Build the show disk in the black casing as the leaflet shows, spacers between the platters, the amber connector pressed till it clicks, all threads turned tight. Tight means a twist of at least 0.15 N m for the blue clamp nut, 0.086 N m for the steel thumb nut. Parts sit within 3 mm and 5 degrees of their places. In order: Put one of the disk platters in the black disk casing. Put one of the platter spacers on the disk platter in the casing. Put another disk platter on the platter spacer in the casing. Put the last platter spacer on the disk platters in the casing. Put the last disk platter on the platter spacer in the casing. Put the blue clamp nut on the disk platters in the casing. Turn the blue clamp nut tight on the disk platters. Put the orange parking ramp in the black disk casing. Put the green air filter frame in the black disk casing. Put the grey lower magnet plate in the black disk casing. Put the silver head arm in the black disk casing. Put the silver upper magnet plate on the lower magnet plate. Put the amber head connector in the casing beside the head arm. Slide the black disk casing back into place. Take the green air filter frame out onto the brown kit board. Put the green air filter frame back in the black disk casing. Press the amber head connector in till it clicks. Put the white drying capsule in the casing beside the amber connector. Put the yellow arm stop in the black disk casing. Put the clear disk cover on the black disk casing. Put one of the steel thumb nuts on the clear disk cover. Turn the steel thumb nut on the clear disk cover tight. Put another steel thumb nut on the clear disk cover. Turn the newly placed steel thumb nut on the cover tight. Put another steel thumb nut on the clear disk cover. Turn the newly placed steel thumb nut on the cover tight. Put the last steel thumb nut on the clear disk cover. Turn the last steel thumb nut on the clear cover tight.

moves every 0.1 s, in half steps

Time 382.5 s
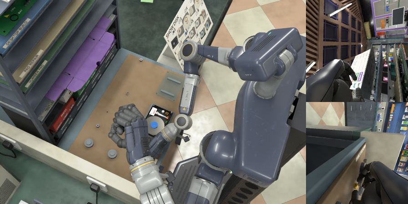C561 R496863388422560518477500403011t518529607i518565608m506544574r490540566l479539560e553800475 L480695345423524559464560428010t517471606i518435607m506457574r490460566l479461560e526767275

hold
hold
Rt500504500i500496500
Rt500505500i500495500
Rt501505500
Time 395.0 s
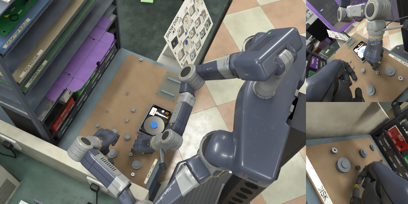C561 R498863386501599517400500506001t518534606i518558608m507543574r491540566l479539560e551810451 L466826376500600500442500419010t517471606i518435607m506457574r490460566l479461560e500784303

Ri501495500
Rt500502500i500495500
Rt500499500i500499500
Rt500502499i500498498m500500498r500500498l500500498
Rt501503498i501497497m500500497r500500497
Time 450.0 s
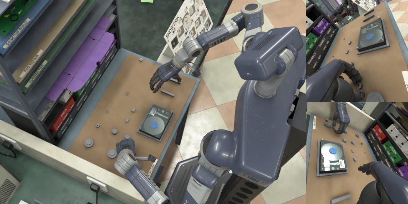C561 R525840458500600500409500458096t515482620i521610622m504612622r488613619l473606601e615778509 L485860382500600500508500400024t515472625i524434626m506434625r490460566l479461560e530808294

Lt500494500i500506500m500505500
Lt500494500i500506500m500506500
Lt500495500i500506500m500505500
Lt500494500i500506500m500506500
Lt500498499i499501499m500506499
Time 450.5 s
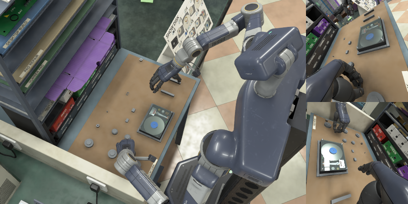C561 R525840458500600500409500458096t515482620i521610622m504612622r488613619l473606601e615778509 L485860382500600500508500400008t515466626i525443626m506443626r490460566l479461560e529808294

Lt500495499i499504499m500501500
Lt501490497i499506498m500502498r500500498l500500499
Lt501491498m500501499r500500497l500500497
Lt501490497
Lm500503499r500500497
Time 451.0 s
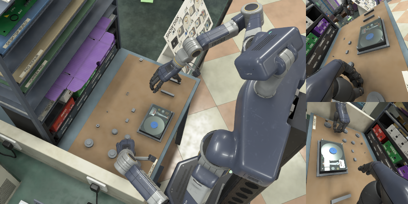C561 R525840458500600500409500458096t515482620i521610622m504612622r488613619l473606601e615778509 L485860382500600500508500400006t515465625i525444626m506444626r490460564l479461558e529808294

Lr500500497l501499498
Ll501499498
hold
L502496499m500503498r500499498l500499498
L502488499
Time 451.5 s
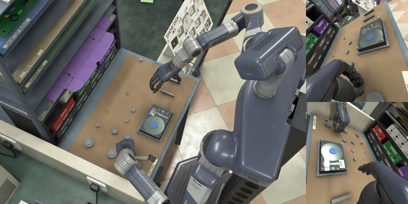C561 R525840458500600500409500458096t515482620i521610622m504612622r488613619l473606601e615778509 L485859382500600500508500400006t515465625i525444626m506444625r490459560l479460554e529808294

L502476499
L502462499
L518456509498488501500
L547462527498468501500
L571474540500452500500
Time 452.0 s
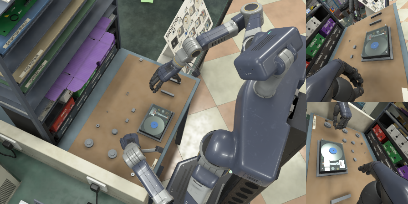C561 R525840458500600500409500458096t515482620i521610622m504612622r488613619l473606601e615778509 L491850386500600499523499403006t515465625i525444626m506444625r490459559l479459554e531807293

L584488547500444500500
L587496550500440500500
L583496550500440500500e541556556
L574496545498444501500e505538553
L554498532499456503500e491526546
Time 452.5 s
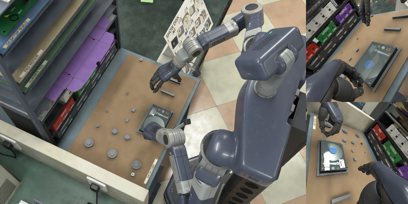C561 R525840459500600500409500458096t515482620i521610622m504612622r488613619l473606601e615778509 L513849400501600500569499428006t515465625i525444626m506444625r490459559l479459554e542821305

L533498520501472502500e497520537
L517500508500488500500
hold
L501500497500500500500
hold
L500500500502500499500
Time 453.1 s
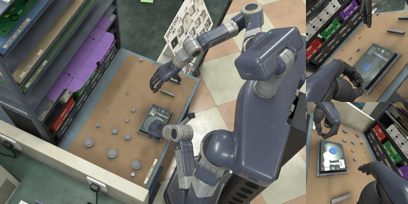C561 R525840458500600500409500458096t515482620i521610622m504612622r488613619l473606601e615778509 L516849401500600500575500434005t515464625i525444626m506444625r490459559l479459554e542824310

L502506499506500499500
L502510499508500498500e484480474
L501506497e485486483
L501502497e493496494
L502504499e491496495
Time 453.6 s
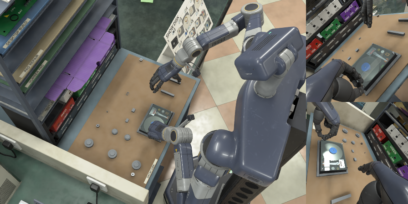C561 R525840458500600500409500458096t515482620i521610622m504612622r488613619l473606601e615778509 L516851402501600504575502434005t515464625i525444626m506444625r490459559l479459554e539821306

L502506499e487494495
L502506499
L501506497
R501498497 L501506497
L501506497
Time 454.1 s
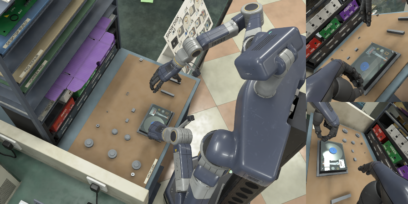C561 R525840458500600500409500458096t515482620i521610622m504612622r488613619l473606601e615778509 L516853402501600504575502434005t515464625i525444626m506444625r490459559l479459554e537820305

hold
hold
L501500497500512500500
L501500497501526502500t501489496i498507497m500505498r499499499
L503502497501546502500t501487496i497508497r499499498l500499498
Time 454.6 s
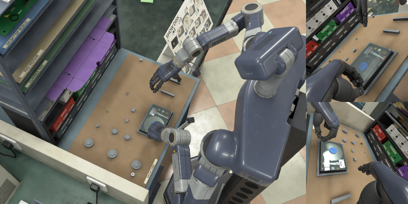C561 R525840459500600500409500458096t515482620i521610622m504612622r488613619l473606601e615778509 L516853402501600504569502427005t516464625i525444626m506444625r490459559l479459554e535817303

L503502497501564502500t500487496
L503500497501568502500i498509497m499506498r500499498
L503500497503564501500r500499498l500500499
L503500497503560501500
L503500497501560502500
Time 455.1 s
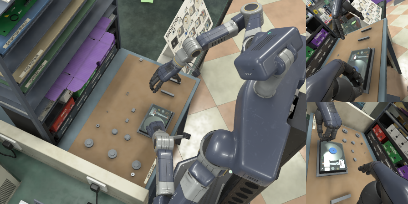C561 R525840458500600500409500458096t515482620i521610622m504612622r488613619l473606601e615778509 L516853401501600504516504401004t515463624i525444626m506444625r490457556l478458551e513796296

L504500498501560502500e406390530
L503500497501560502500
L501500497501558502500e434408548
L499500498501556502500e471472533
L501500497501562502500e496526520
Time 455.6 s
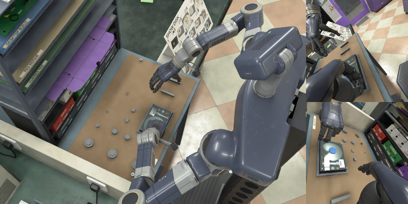C561 R525840459500600500409500458096t515482620i521610622m504612622r488613619l473606601e615778509 L516853402501600503466504406004t515463624i525444626m506444626r490457556l478458551e494773305

L501500497501574502500
L501500497501584502500
L501500497502592504500e473514570
L501500497502598504500
L500500496502602504500e468494598
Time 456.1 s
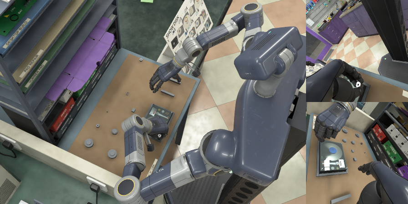C561 R525840459500600500409500458096t515482620i521610622m504612622r488613619l473606601e615778509 L516853402501600504411503455004t515463624i525444626m506443626r490457556l478458551e489779321

L500500496502604504500
L500500496500604504500e480482610
L500498496500604504500
L499498494500604504500e496476597
L499498494500580504500
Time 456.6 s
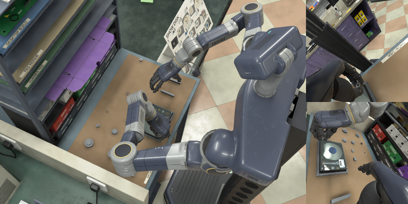C561 R525840459500600500409500458096t515482620i521610622m504612622r488613619l473606601e615778509 L516853402502600504419499559004t514464625i525445626m506444626r490457556l478458551e485775349

L499498494499536503500
L499500494501508502500
hold
hold
Le501508493
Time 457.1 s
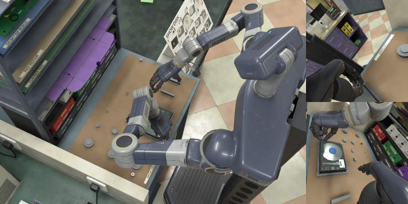C561 R525840458500600500409500458096t515482620i521610622m504612622r488613619l473606601e615778509 L516853402502600504430498572004t514464625i525446626m506444626r490457556l478458551e485774353

Le506530489
Le510548480
Lm500507496e515554480
Le515548484
hold
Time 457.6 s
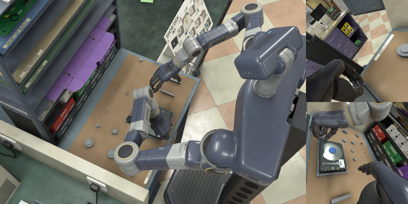C561 R525840459500600500409500458096t515482620i521610622m504612622r488613619l473606601e615778509 L516853402502600504430498572004t514464625i525446626m506444625r490457556l478458551e488785349

hold
hold
L501498497495496503500t502488497i498506498m500505498
L502496499493490503500t501495499i499503499m500502499
L502498499495478503500t500500499i500499500m500499500
